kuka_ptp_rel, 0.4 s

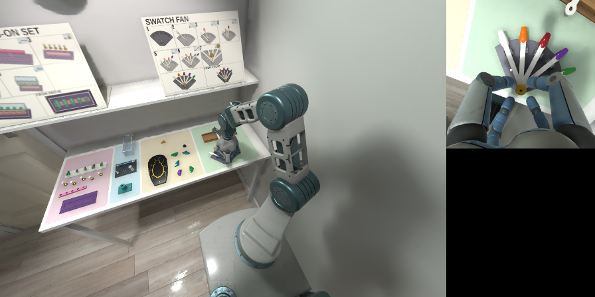R joints 58 -76 24 114 0 42 124, 487 -35 47, 0 0 -100, -29 -96 0, 42, tips 0 -31 158, 30 0 157, 0 30 158, -30 0 157. Torso joints 540. Base. Camera 13 140 727, 61 -19 -77, -30 -95 0

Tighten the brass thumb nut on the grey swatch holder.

PTP_REL {A1 3.77, A2 -2.81, A3 -10.46, A4 5.04, A5 -1.86, A6 -2.00, A7 6.66}
GRIP(100.6)
SET_thumb({thumb_x 0.0, thumb_y -31.3, thumb_z 0.1})
SET_index({index_x 31.0, index_y 0.0, index_z 0.1})
SET_middle({middle_x 0.0, middle_y 31.0, middle_z 0.1})
SET_ring({ring_x -30.8, ring_y 0.0, ring_z 0.1})
